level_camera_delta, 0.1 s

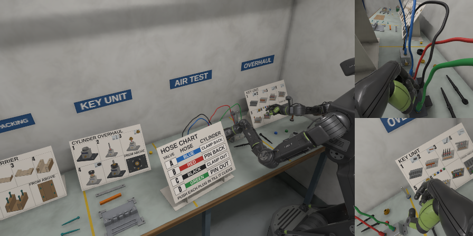R 576 851 1407, -85 50 17, 21 2 98, 12, tips 17 28 107, 17 66 108, 6 44 74, -10 40 66, -21 39 60. L 218 957 1292, -36 72 59, 85 0 52, 0, tips 21 -44 80, 18 -47 124, 7 -43 75, -10 -40 66, -22 -39 60. Base. Camera 1055, -2 52 85, 100 5 0

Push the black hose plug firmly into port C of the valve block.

R500500500500500500499t500500500i500500500m500500500r500500500l500500500 L500503501500500500500t500500500i499498500m500500500r500500500l500500501 B500500500
